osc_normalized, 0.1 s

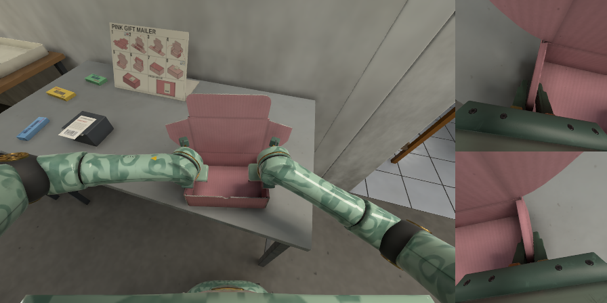R 462 -120 812, 40 -5 -91, -2 -100 5, 10. L 465 122 809, 41 9 -91, -2 -99 -11, 17. Base. Head 0 52. Camera 143 0 1358, 62 0 -79, 0 -100 0

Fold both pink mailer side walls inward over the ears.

[0.000, 0.000, 0.000, 0.000, 0.000, 0.000, 1.00, -0.001, 0.000, -0.015, -0.003, -0.004, 0.005, 0.77, 0.000, 0.000, 0.000, 0.000, 0.000]
